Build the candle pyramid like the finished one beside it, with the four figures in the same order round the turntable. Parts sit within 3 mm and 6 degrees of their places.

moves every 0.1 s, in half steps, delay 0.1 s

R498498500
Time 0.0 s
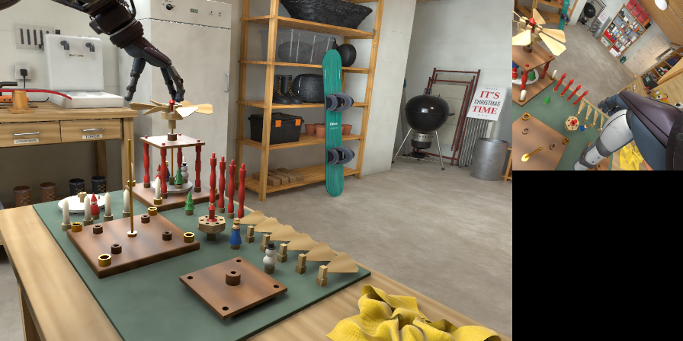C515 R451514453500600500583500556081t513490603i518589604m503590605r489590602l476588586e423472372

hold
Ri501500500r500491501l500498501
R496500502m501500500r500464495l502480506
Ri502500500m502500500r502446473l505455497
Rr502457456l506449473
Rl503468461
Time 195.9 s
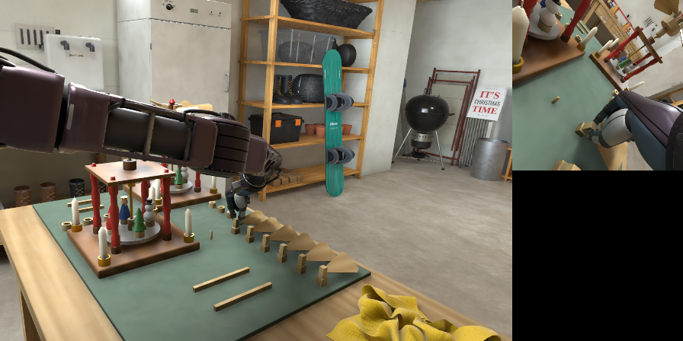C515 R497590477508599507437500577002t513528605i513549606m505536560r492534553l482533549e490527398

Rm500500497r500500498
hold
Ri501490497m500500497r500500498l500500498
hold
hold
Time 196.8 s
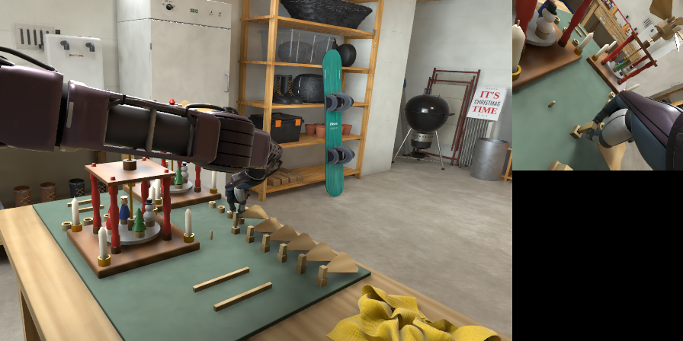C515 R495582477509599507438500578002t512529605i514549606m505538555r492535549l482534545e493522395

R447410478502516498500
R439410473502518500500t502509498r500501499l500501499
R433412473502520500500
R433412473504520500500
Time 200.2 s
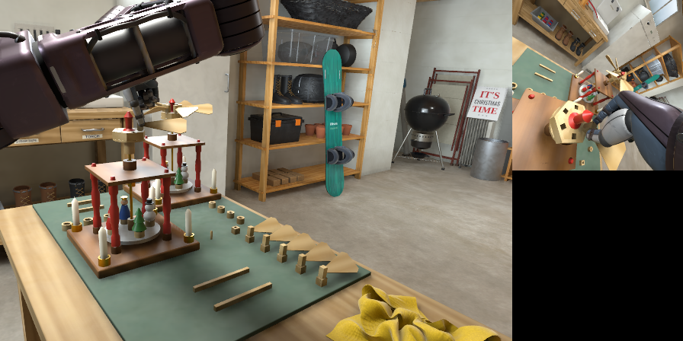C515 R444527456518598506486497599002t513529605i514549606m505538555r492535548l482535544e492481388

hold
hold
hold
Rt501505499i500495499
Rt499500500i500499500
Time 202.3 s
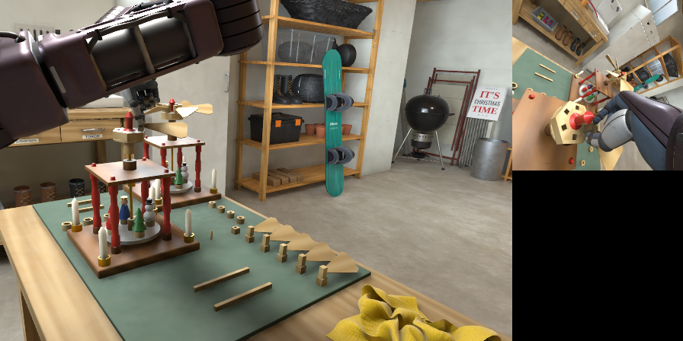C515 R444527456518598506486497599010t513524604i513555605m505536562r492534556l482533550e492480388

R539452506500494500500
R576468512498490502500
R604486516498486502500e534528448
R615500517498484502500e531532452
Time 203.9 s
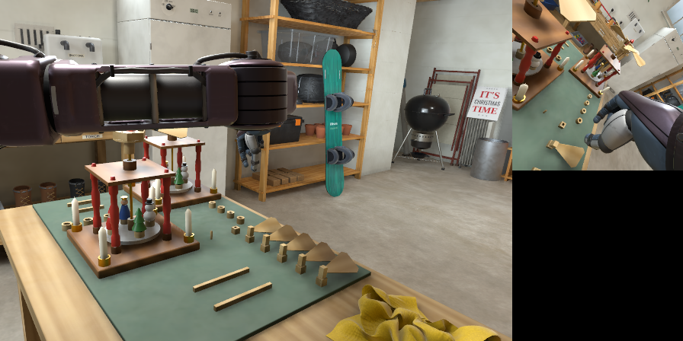C515 R504560466510599507444500583012t513522604i513556605m505536562r492533556l482533550e501509380

R506602501500486500500e489550525
R504590500498488500500e485542526
R500570500498490500500
R498550500
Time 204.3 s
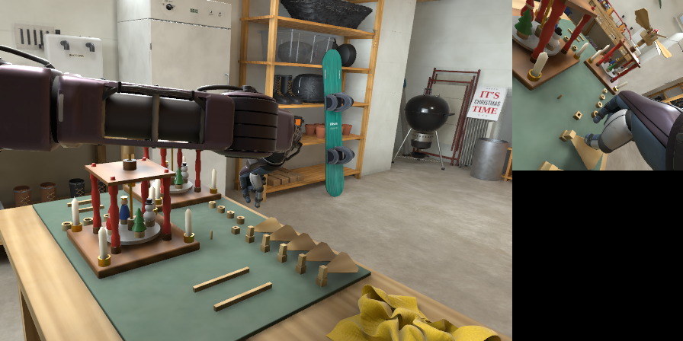C515 R506577466508599506438500578012t513522604i513556605m505536562r492533556l482533550e498518386

R498528498
hold
hold
R498498498
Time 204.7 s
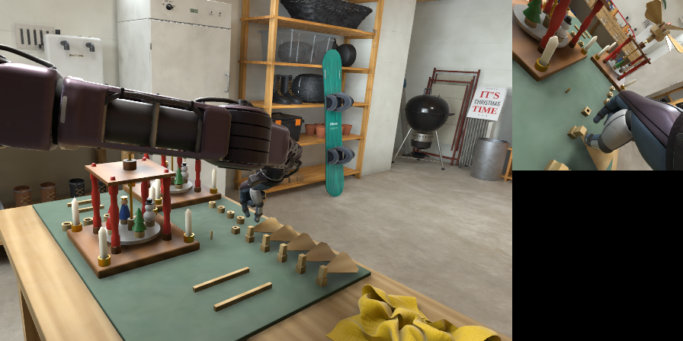C515 R505582466508599507437500577012t513522604i513556605m505536562r492533556l482533550e497521387

hold
R498508500
R498524500
R498534500
R498534500
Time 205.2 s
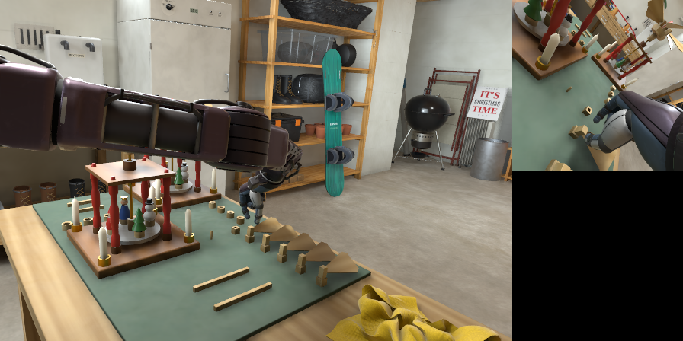C515 R506586466508599506437500577012t513522604i513556605m505536562r492533556l482533550e496523388

R498524500
R498510498
hold
R498498498
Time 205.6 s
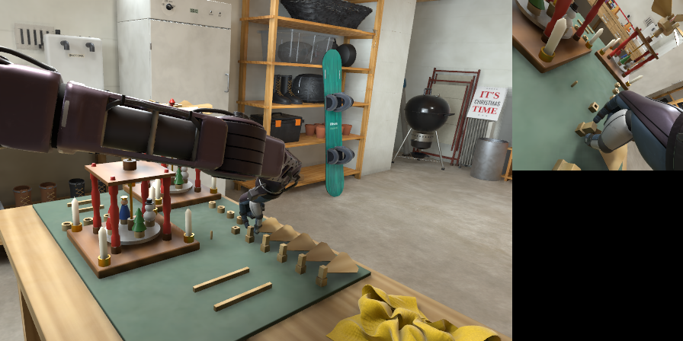C515 R506590466508599506437500577012t513522604i513556605m505536562r492533556l482533550e496525388

hold
Rt500506500i500495500
hold
R498498500i500495500
Rt500505500i501494500
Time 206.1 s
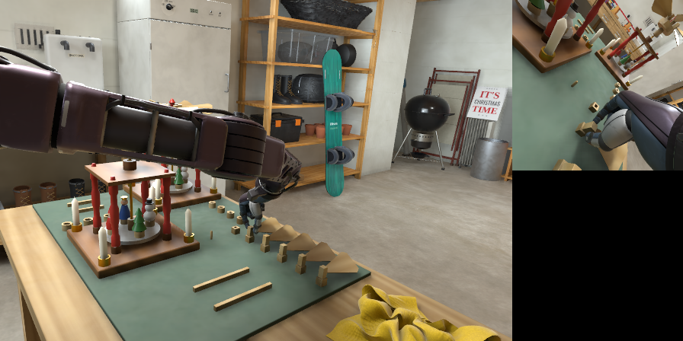C515 R506590466508599506437500577005t513527605i513552605m505536562r492533556l482533550e496525389

Rt500504500i501495500
Rt500501500i500498500
Rt500505498i500494498m500500499r500500499
Rt501508497i501493497m500500497r500500497l500500498
Rt501510497i502492497l501500498
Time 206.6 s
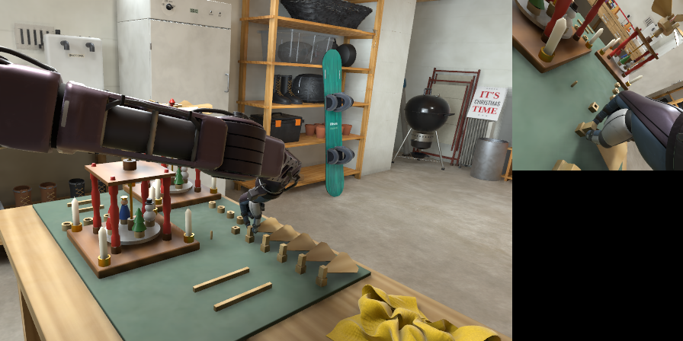C515 R506590466508599506437500577002t513528605i513549606m505536562r492533555l482533550e496525389

Ri501492498m500500497
Rm500500497r500500498l501500498
Rt500508498i501491497r500500498
hold
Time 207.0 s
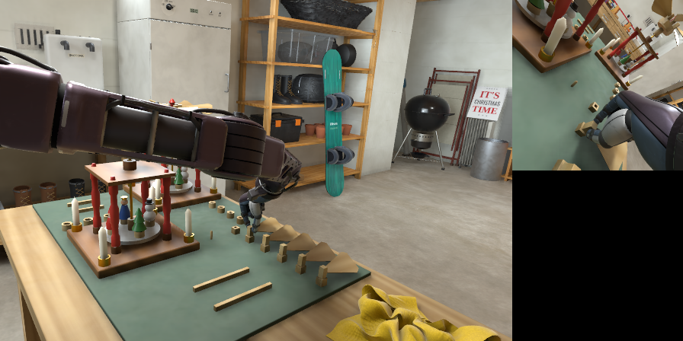C515 R506590466508599506437500577001t513529604i513549606m506537558r492533552l483533547e496525389

Rm500500498r500500498l500500498
hold
hold
R498474498500498500500
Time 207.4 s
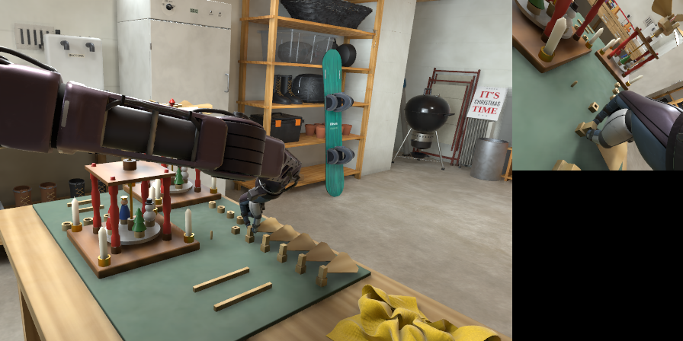C515 R506590466508599506437500577002t513529605i513549606m506537555r492533550l482533545e496525389

R498446500m500501499r499501499l500501499
R494416501502494500500e515454486
R486400504502490498500e513446488
R475392511502486498500e506448499
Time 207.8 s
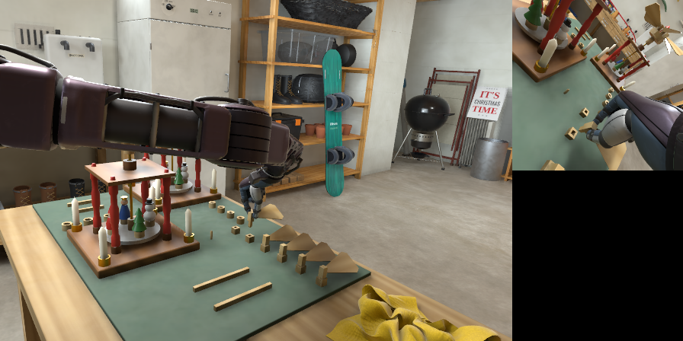C515 R505575467508599508434500575002t512529605i513549606m506538555r491534549l482534544e498517386

R464394520502484500500e499454510
R449402530504484502500t501509498r500501499e494456521
R436412537504482500500
R423420545504482500500
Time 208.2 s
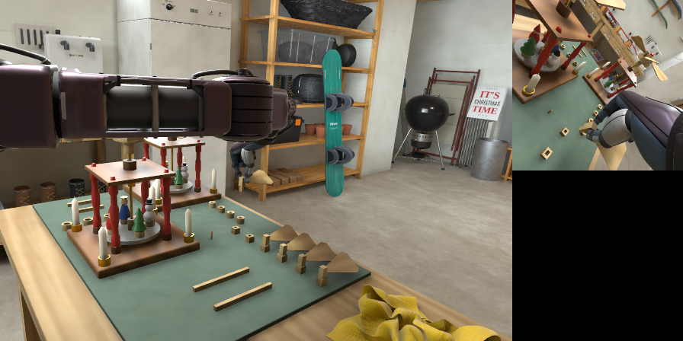C515 R496555473508599511426498567002t512529605i513549606m506538555r491535549l482534544e497508390

R415434546502482500500
R408440541502482500500
R403442531504482500500
R401440513504482502500e484468518
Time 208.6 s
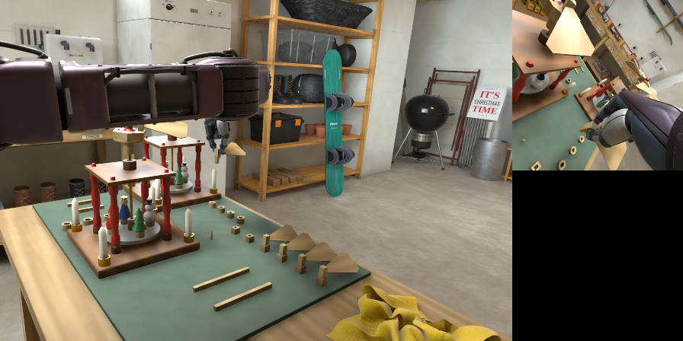C515 R478543481507599514418498557002t512529605i513549606m506538555r491535548l482534544e492503398

R403440493504482502500
R406440470504482502500
R408442454504482502500
R415444441504482502500
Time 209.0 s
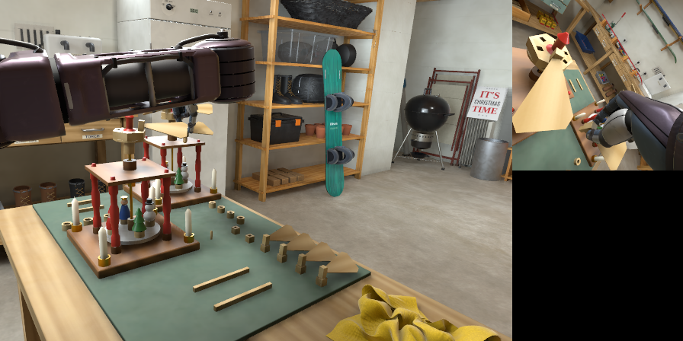C515 R459531477504598517411496546002t512529605i513549606m506538555r491535548l482534544e492497397

R420448435502484500500e513470470
R428456436502486500500t502509497i501492498e511472473
R435466443502488502500e508480479
R451484455500492502500e506490483
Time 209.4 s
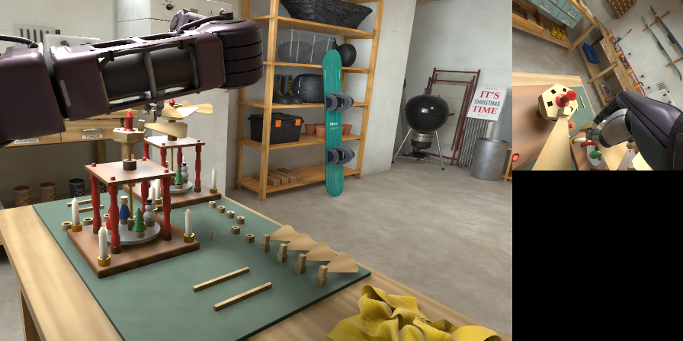C515 R444522465503598520407495536002t513529605i513549606m506538555r491535548l482534544e494491392

R464498468500496502500e505496489
R480504482e503498494
hold
R498500498
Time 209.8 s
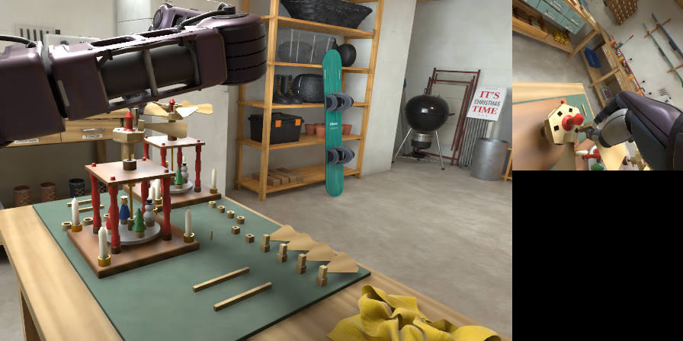C515 R440522461501598520406494535002t513529605i513550606m506538555r491535548l482534544e494490390

hold
hold
R498500500500498500500
R498500500500496502500
R498502500500496502500
